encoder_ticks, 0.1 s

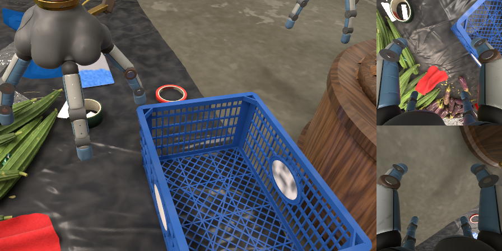R joints -24 4 -6 84 0 -87 -60, 496 0 231, 0 0 -100, 0 100 0, 195, tips 0 -110 179, 109 0 179, 0 109 179, -109 0 179. L joints 70 7 2 80 0 -87 18, 240 723 237, 0 0 -100, 0 -100 0, 195, tips 0 110 179, 110 0 179, 0 -110 179, -110 0 179. Torso joints 41. Camera -222 719 595, 68 -31 -66, -34 -94 9
1771,2090,1978,3000,2053,1056,1371,195,0,-110,179,109,0,179,0,109,179,-109,0,179,2844,2129,2071,2963,2046,1053,2254,195,0,110,179,110,0,179,0,-110,179,-110,0,179,41

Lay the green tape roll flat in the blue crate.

1777,2089,1972,3010,2053,1046,1371,195,0,-110,179,109,0,179,0,109,179,-109,0,179,2846,2128,2068,2975,2046,1042,2254,195,0,110,179,110,0,179,0,-110,179,-110,0,179,36
